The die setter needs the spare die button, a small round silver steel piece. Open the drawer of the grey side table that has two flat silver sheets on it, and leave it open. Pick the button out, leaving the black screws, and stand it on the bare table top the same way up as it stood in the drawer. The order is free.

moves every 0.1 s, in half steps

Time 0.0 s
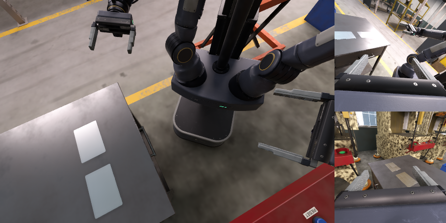C565 R452588347490514402401487508110e529548408 L552581281415529544533464587110e629549327

hold
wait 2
Re494486499 Le499488497
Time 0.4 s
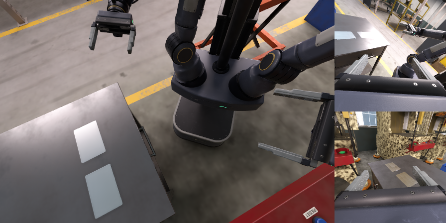C565 R453589347490514402401487508110e529548408 L552581281415529544533464587110e629549327

Re487476499 Le500480496
R499502502e483470499 L499502502e501476494
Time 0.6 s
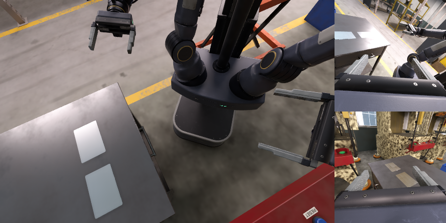C565 R452588347490514402401487508110e528545408 L552581281415529544533464587110e629547327

R501502503e483470499 Le499476493
Re479464497 Le499470493
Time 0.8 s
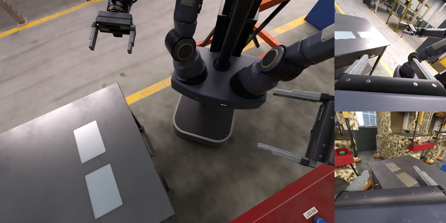C565 R453589347490514402401487508110e526542408 L552581281415529544533464587110e629544326

Re476460496 Le498468490
Re469454495 Le499464488
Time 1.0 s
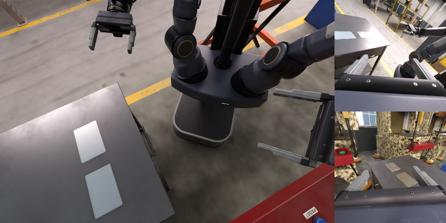C565 R453589347490514401401487508110e524538408 L552581281415529544533464587110e628541325

Re466452493 Le497462488
Re460450491 Le498460486
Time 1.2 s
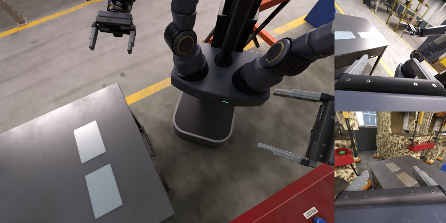C565 R453589347490514401401487508110e520533407 L552581281415529544533464587110e628537324

Re457450489 Le498462484
Re455452489 Le497462483
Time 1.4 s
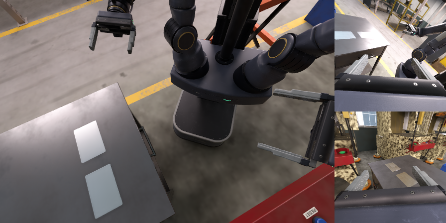C565 R453589347490514401401487508110e516528406 L552581281415529544533464587110e628533322

Re449452486 Le497462483
Re446454483 Le497464483
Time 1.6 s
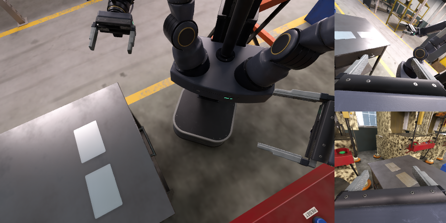C565 R452589347490514401401487508110e511523405 L552581281415529544533464587110e627529320

Re444454479 L502498501e497464481
Re440456478 Le496464480
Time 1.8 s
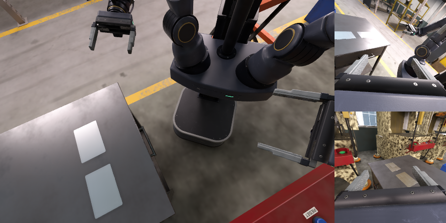C565 R452589347490514402401487508110e505518403 L552581281415529544533464587110e627525318

Re440462478 Le496468480
Re446470478 Le497472483
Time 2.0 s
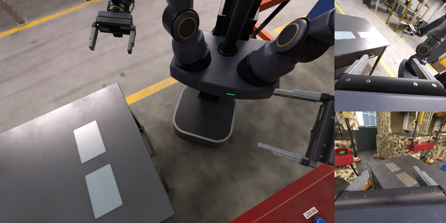C565 R452589347490514402401487508110e499514400 L552581281415529544533464587110e627522316

Re454476480 Le498478486
Re462480483 Le499482488
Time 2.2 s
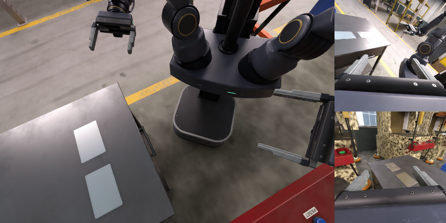C565 R452589347490515402401487508110e493511398 L552581281415529544533464587110e626519314

R501498503e469486486 L501498503e498484490
R502496501e478490490 Le499488493
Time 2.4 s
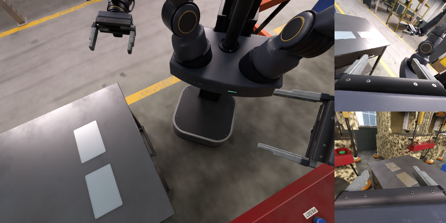C565 R452589347491515402401487508110e490509396 L552581281415529544533464587110e626517313

Re487494494
hold
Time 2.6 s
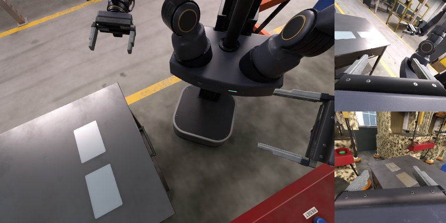C565 R453589347491515402401487508110e488508396 L552581281415529544533464587110e626517313

hold
L493508501503498499500
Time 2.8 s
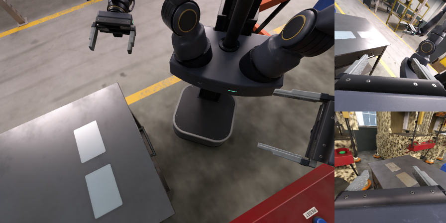C565 R453589347490515402401487508110e488508396 L552581281415529544533464587110e626517312

L484522502508496497494
L471544502518494495500
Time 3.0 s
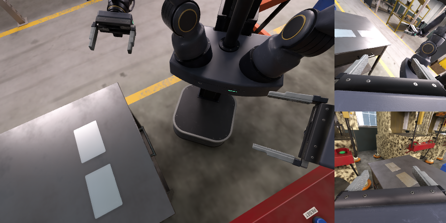C565 R453589347490515402401487508110e488508396 L549585281415528544531460586110e625517311

L459562499523492493488
L450576500526490490500
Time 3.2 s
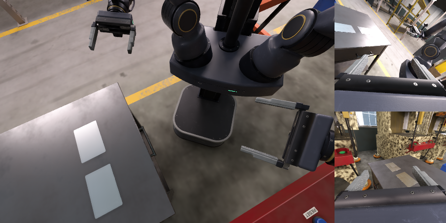C565 R453589347490515402401487508110e488508396 L545592281414527544527451583104e623520305

L444584499529488489482
L442590498532488488500
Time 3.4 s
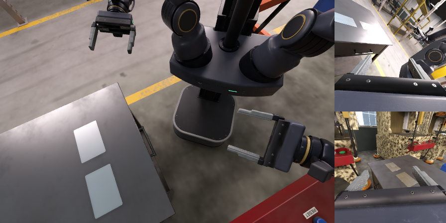C565 R452589347490515402401487508110e488508396 L538601281414526543521441578092e619524298

L444588499532488488494
L443588501532488488500
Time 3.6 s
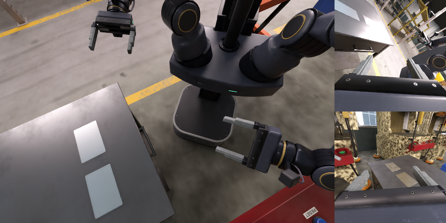C565 R452589347490515402401487508110e488508396 L532611281413524543515431571086e614531290

L444586499529486489494
L442588498529486489500
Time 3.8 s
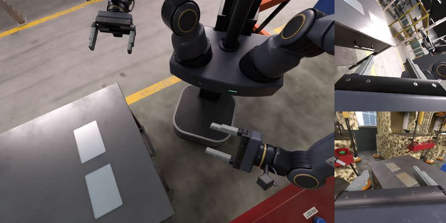C565 R452589347490515402401487508110e488508396 L526620280412523541509423563080e609538284

L444586499530488487494
L444588499530488487500
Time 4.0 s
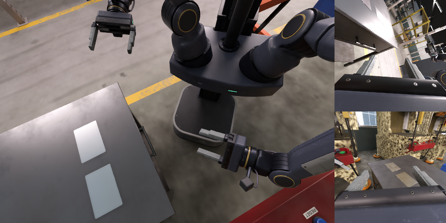C565 R452589347490515402401487508110e488508396 L520630280412523541503416554074e604546278

L444588499529486489495
L442590498531486490500
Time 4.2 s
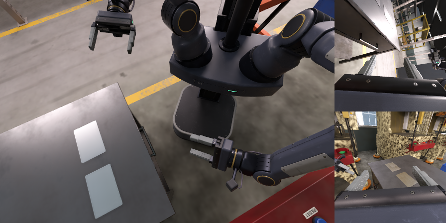C565 R452589347490515402401487508110e488508396 L513639280410522539497410544069e599554274

L443586496531488490494
L442588498532488488500
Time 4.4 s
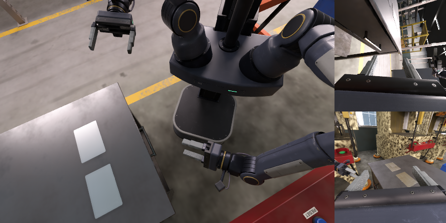C565 R452589347490515402401487508110e488508396 L507649280410521538492406533063e594564271

L442588498530486487494
L441588500530486487500
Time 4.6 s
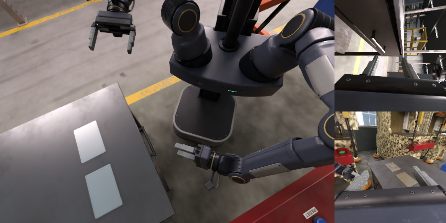C565 R452589347490515402401487508110e488508396 L501658280409521536486403522057e588574270

L441582500531486490494
L429576508532488488500
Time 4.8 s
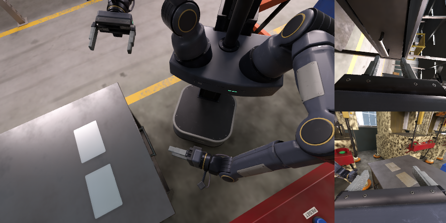C565 R452589347490515402401487508110e488508396 L494668280408521534481402509051e583583269

L420564517532488488495
L418548522527488488500e437554524
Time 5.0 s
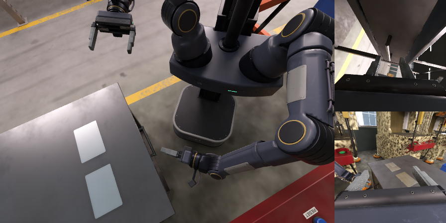C565 R452589347490515402401487508110e488508396 L485674282408521533477403497046e577591271

L421538524524488491500e439546528
L431522522513492495500e452534524
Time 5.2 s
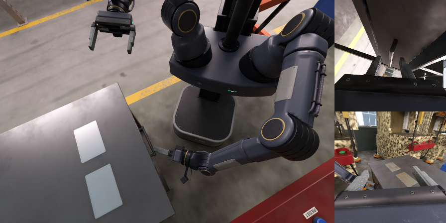C565 R452589347490515402401487508110e489509396 L477678285408521532474404489046e570596274

L444514519505496498500
L457508514
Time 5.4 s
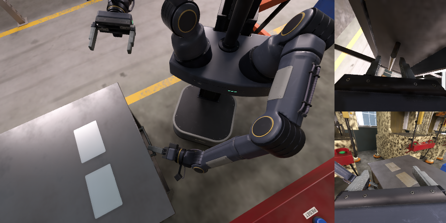C565 R452589347490515402401487508110e489509396 L471679287407521531474404488046e566599277

L469506510
L483502508500500500500
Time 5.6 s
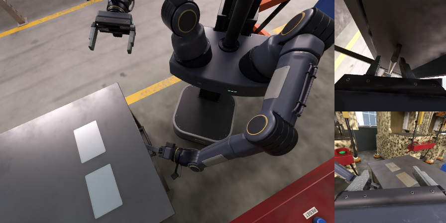C565 R452589347490515402401487508110e489509396 L468680288407521531474404488046e564601278

hold
L502498501
L502498501500500500460
L502498501500500500460
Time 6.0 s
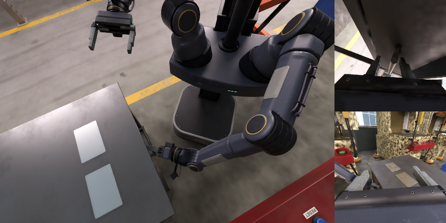C565 R452589347491515402401487508110e489509396 L468680288407521531474404487046e563601279

L502498501500500500460
L502498501500500500461
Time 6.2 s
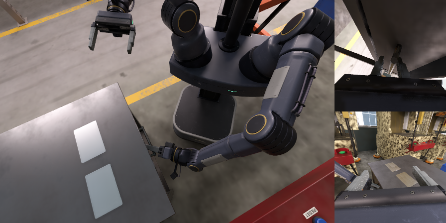C565 R452589347491515402401487508110e489509396 L468680288407522531473404487025e563601279

hold
hold
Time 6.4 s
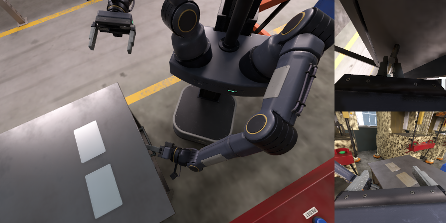C565 R452589347491515402401487508110e489509396 L467679288407521531474404487012e563601279

hold
hold
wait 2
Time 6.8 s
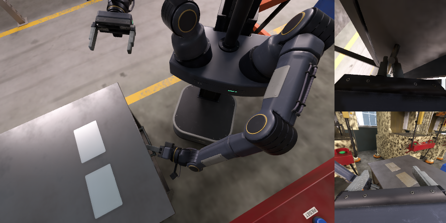C565 R452589347491515402401487508110e489509396 L467679288407521531474404487012e563601279

R506506496504496502500 L518506508
R510514491507492503500 L534506517
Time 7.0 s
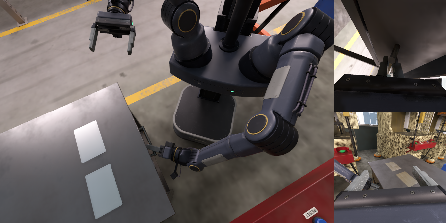C565 R453590346492516402401486506110e488509396 L468679288407521531474404487012e563600278

R519524482512488503500 L558506528
R527534475517484506500 L577506539
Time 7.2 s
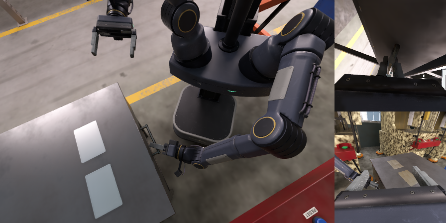C565 R454593344497521402401485500110e488509396 L474679291407521531474404487012e567599276

R532546468521478507500 L588506544
R533552466524476506500 L590506544
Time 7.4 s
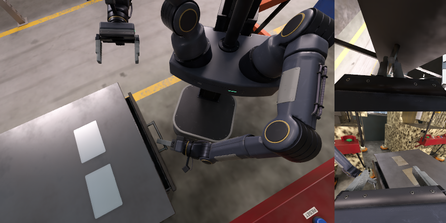C565 R458598340504529404402483490110e486509395 L483679295407521530474404488012e572598273

R532554464525476507500 L590506544e550492481
R533552466527476508500 L590506544e544494485
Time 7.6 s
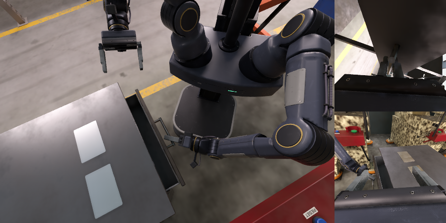C565 R461604336512537408404482480110e484509394 L491679299407521530474404488012e578597271

R533554466527474508500 L592506545
R533554466525474507500 L593506546
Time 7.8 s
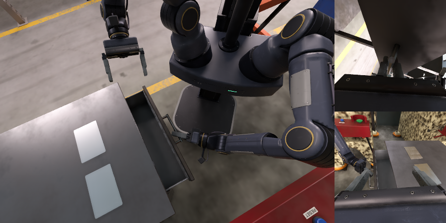C565 R464610332519547414407482469110e482510393 L500679303407521530474404488012e583596270

R533552466525476507500 L590506543
R530552467525476507500 L590506543
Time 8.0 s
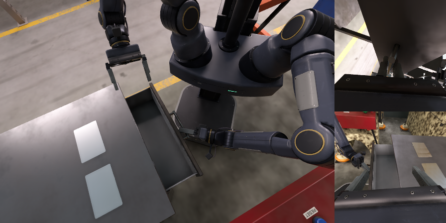C565 R467615329526555420410483460110e479511390 L508679307407521530474404488012e588596268

R530552467525476507500 L592506543
R532552468527474508500 L594506544
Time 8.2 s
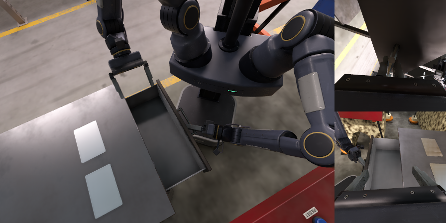C565 R470621325532562428415486450110e476512386 L517679312407521530474404488012e594597267

R532550468525476509500 L592506543
R529550469525476509500 L592506543
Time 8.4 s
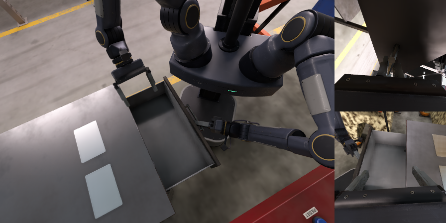C565 R473627321536569437420488441110e473513382 L526679316407521530474404488012e600598267

R529550469525476507500 L589506542e541514501
R529550469525476507500 L590506543e541510501
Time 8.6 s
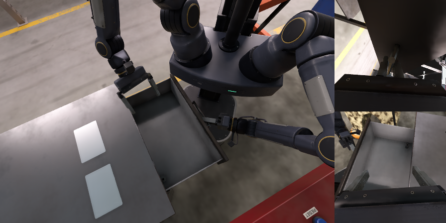C565 R476632318539576448426492433110e471515376 L535679320407521530474404488012e604599267

R526546472523478508500 L589506542e542514504
R521538477519480506500 L581506539
